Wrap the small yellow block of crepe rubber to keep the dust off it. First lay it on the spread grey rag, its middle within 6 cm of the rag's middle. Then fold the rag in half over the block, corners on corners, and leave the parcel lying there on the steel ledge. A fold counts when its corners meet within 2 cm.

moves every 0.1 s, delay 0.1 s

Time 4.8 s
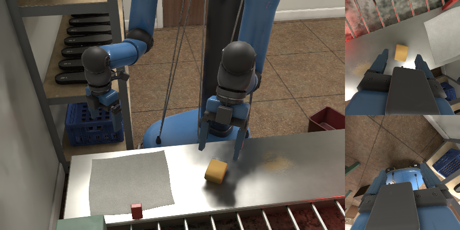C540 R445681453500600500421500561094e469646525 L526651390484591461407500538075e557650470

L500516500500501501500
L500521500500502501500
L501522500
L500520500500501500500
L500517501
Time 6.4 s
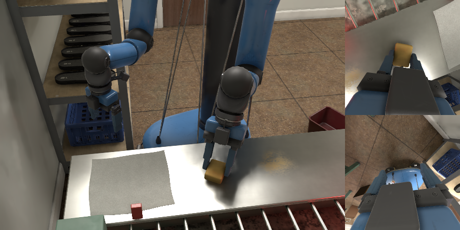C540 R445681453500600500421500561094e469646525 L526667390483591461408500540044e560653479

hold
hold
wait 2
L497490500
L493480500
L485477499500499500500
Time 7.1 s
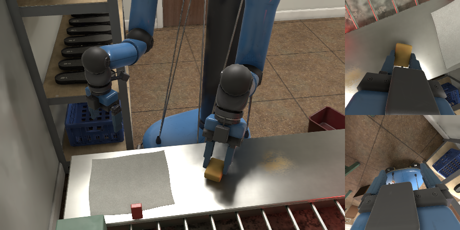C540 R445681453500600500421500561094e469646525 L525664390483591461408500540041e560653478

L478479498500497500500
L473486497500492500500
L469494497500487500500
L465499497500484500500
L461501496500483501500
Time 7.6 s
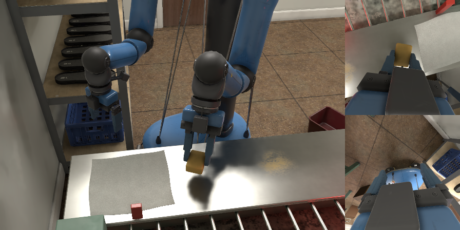C540 R445681453500600500421500561094e469646525 L511657389489591459403500526041e552650470

L458503496500483501500
L458503496500484500500
L461502497500484500500
L464502498500485500500
L472501498499489500500
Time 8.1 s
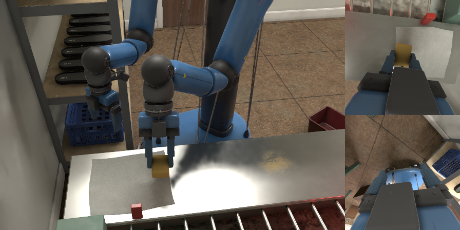C540 R445681453500600500421500561094e469646525 L489659387503591458400500493041e537643464

L482500498499493501500
L491500500500497501500
L498500500
hold
hold
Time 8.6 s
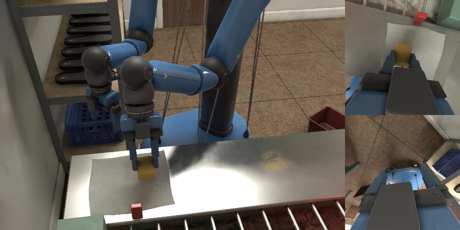C540 R445681453500600500421500561094e469646525 L482659386506591458401499484041e530639462

L500506500
L500512500
L500512500
L500510500
L500509500
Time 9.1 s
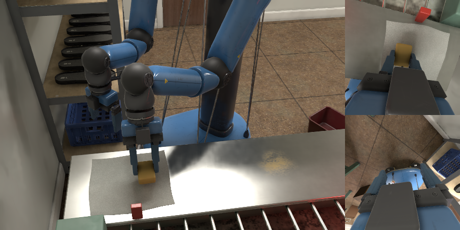C540 R445681453500600500421500561094e469646525 L482664386506591458401500484041e531640463

L500508500500500500521
hold
L500501501
hold
hold
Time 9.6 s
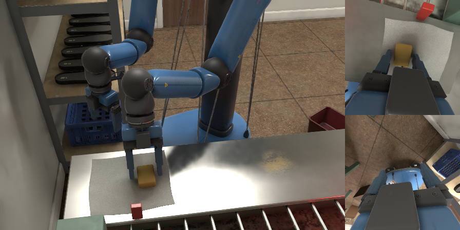C540 R445681453500600500421500561094e469646525 L482667386506591458401499484062e532641463

hold
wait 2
L500490500
L499482499501500500495
L491481498504500501500
L482485497508500501485
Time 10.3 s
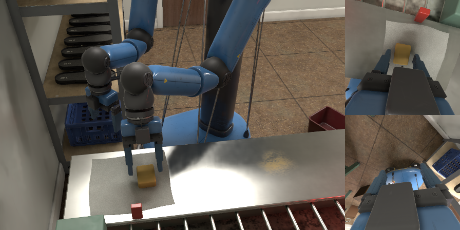C540 R445681453500600500421500561094e469646525 L481662386506591460401499484062e531640462

L474494496512500502500
L467501494515500503477
L465503493516500503500
L466502494515500503492
L470503496514500503500
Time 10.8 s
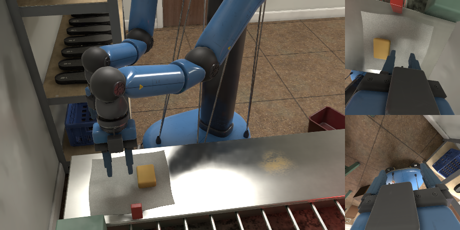C540 R445681453500600500421500561094e469646525 L465660383503599484401500484032e519624449

L476505497513500503500
L483509498508500502500
L489512498503500501500
L494514499
L498514500
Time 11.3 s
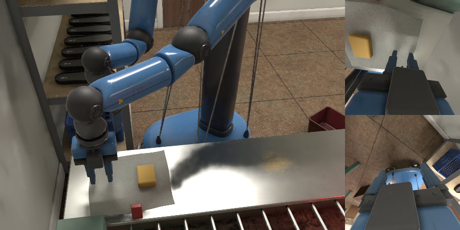C540 R445681453500600500421500561094e469646525 L454665382500600500401500484030e510604439

L500509500
hold
L500499500
hold
hold
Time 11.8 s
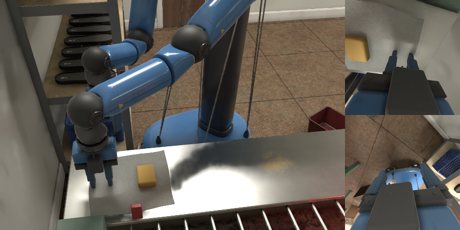C540 R445681453500600500421500561094e469646525 L454669382500600500401500484030e510603439

L500501500
L500503500
L500503500
L500503500
hold
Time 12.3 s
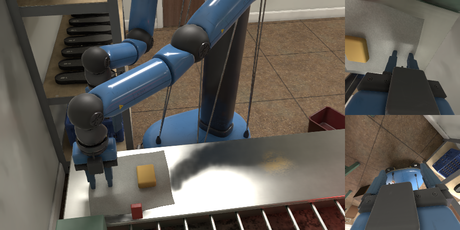C540 R445681453500600500421500561094e469646525 L454669382500600500401500484030e510603439

hold
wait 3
L501503501501500500492
L502503501
L503503501500500500490
L504503501
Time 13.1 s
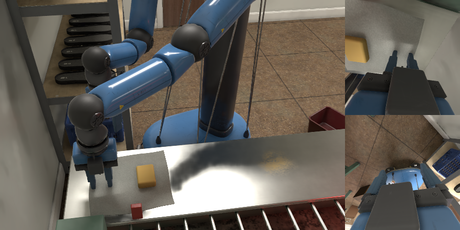C540 R445681453500600500421500561094e469646525 L454669382499600500401499484023e510603439

L505503501500500499492
L505503501
L504503502501500500497
L504503502
L504504501500500500497
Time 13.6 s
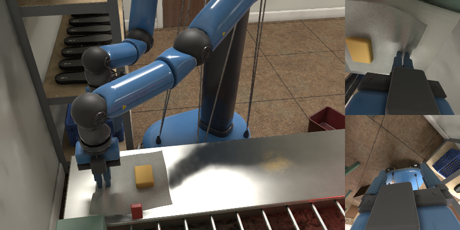C540 R445681453500600500421500561094e469646525 L456669382499600500401499484009e511606440

L504504501
L505504501
L505504501501500499495
hold
hold
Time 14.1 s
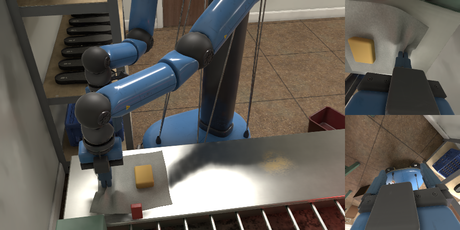C540 R445681453500600500421500561094e469646525 L457669383499600500401499484002e513609441

hold
L502503500
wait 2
L502501500
L502499500
L501498500
L501497501
L504492501
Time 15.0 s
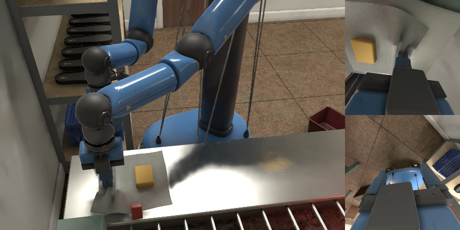C540 R445681453500600500421500561094e469646525 L458669382499600500401500484002e513609441

L508487502
L513483502500500499500
L516481503
L520483504500500500500
L523487504500500502500
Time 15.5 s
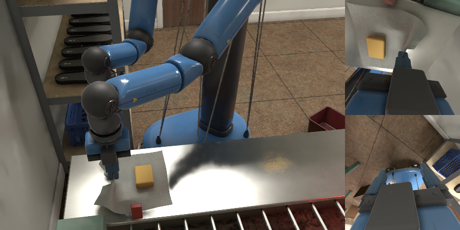C540 R445681453500600500421500561094e469646525 L463662383500600500401500484002e516615442

L525492504499500506500
L524496504498500510500
L521500504498500513500
L517501503498500514500
L514502503498500516500
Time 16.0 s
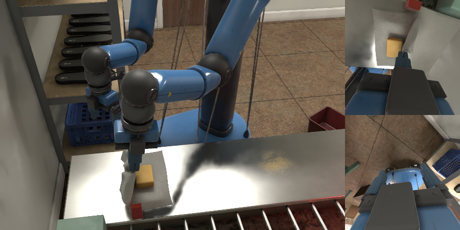C540 R445681453500600500421500561094e469646525 L476658385485599497402485484002e529629447

L512503502497500517500
L512503502497500517500
L511503502497501517500
L510504502497500518500
L509504502497500518500
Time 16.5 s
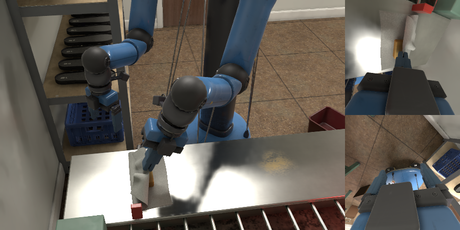C540 R445681453500600500421500561094e469646525 L483659387455589493412454486002e544641455

L508505501497500517500
L507505501497500517500
L506504501497500515500
L505503501498500512500
L503502501499500507500
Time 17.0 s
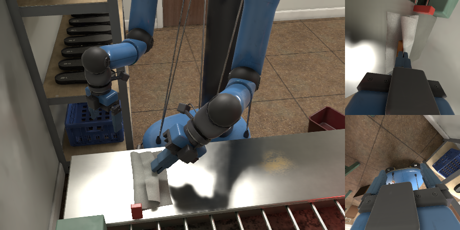C540 R445681453500600500421500561094e469646525 L487662387429570488431428489002e555648465

L501501500
hold
L500500500500500500500
hold
hold
L500499500
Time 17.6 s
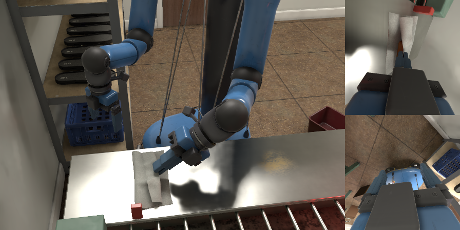C540 R445681453500600500421500561094e469646525 L488662387425565488436424490002e556649467

hold
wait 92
L499500500501500493523
L499500500502500486540
L500500501503500483540
L500500501503500482540
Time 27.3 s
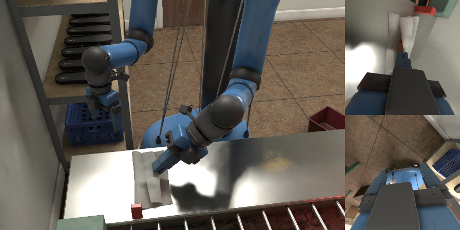C540 R445681453500600500421500561094e469646525 L488662387432573489428431489002e554648464

L500499500503500482540
L500500500503500482540
L500500500503500482530
L500501500504500482500
L500503500504500482500
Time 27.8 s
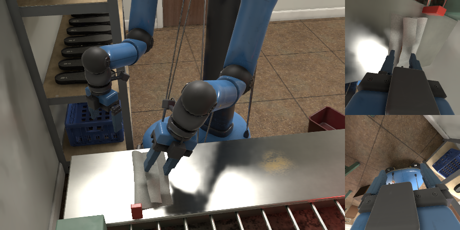C540 R445681453500600500421500561094e469646525 L488662387461592493409460486049e545642456

L501504500503500484500
L502503501501500490500
L505502501
L510502502500500501500
L514501503500500502500
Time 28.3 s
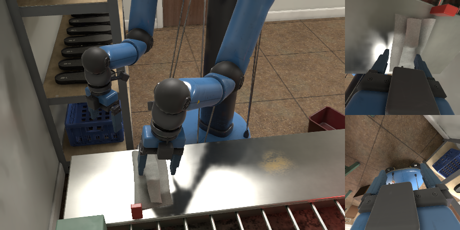C540 R445681453500600500421500561094e469646525 L489664388483598497403483485070e538637452

L517501503499500503500
L520501503499500504500
L522501504498499504500
L523500504496499505500
L523497504494499506500
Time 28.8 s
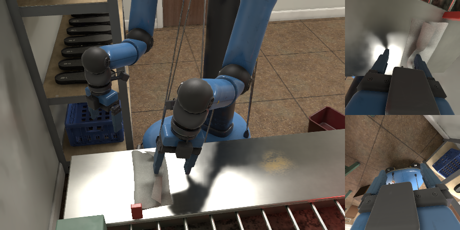C540 R445681453500600500421500561094e469646525 L499665389477597495404476484070e545642456

L523493505492498507500
L522486504490497508500
L520480504489496508500
L517477503488495509500
L515478503488495509500
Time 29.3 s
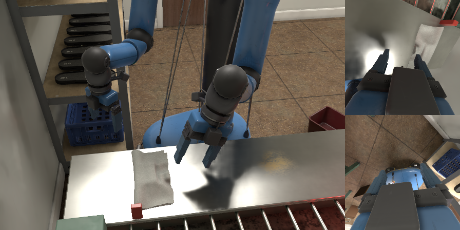C540 R445681453500600500421500561094e469646525 L511659391464591478409460485070e556649467

L511483502491496507500
L507488501495498504500
L503494500498499502500
hold
L500500500
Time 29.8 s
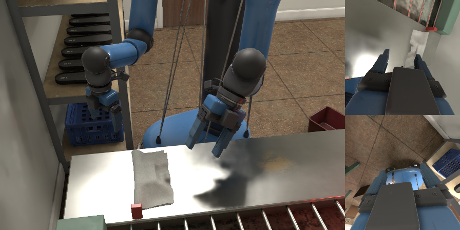C540 R445681453500600500421500561094e469646525 L516651392456582463415448486070e560652474

hold
hold
hold
hold
hold
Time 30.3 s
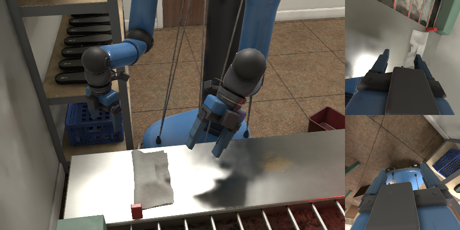C540 R445681453500600500421500561094e469646525 L516651392456582463416448486070e560652474

hold
hold
hold
hold
hold
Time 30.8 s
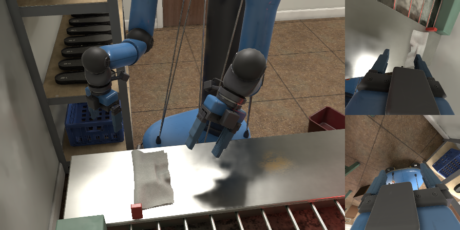C540 R445681453500600500421500561094e469646525 L516651392456582463416448486070e560652474

done
